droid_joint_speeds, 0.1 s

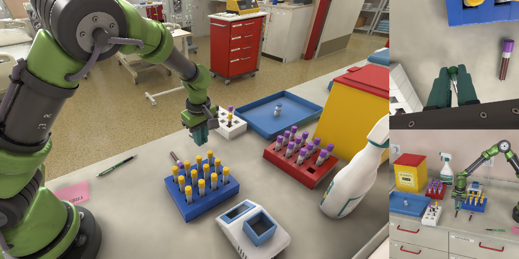R joints 20 38 41 103 -44 54 -75, 430 101 55, 6 7 -100, -99 -8 -7, 15. Camera 184 -331 477, 37 70 -61, 86 -50 -5

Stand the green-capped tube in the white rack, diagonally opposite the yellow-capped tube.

[-0.79, -0.01, -0.36, -0.41, -0.64, 0.57, 0.17, 0.88]
